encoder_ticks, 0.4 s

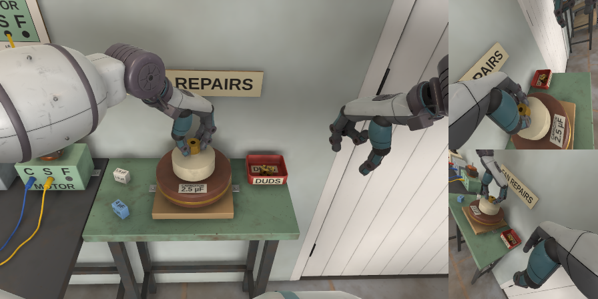R joints 130 46 -72 138 74 -85 65, 541 -22 1016, 0 1 -100, 88 48 1, 35, tips 21 20 154, 21 96 155, 9 54 92. L joints 0 107 39 121 106 -49 -6, 638 311 959, 0 1 -100, -71 70 1, 23, tips 22 -36 153, 34 -78 154, 8 -79 154. Torso joints 292. Base. Camera 75 273 1432, 75 -5 -65, -3 -100 4
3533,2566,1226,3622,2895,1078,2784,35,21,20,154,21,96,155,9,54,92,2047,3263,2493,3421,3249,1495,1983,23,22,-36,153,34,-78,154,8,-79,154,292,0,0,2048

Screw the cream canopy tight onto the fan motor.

3532,2566,1225,3621,2895,1078,2782,35,21,20,154,22,97,155,9,54,92,1924,3313,2585,3296,3549,1374,1439,8,23,-61,144,32,-66,150,8,-69,149,292,0,0,2048
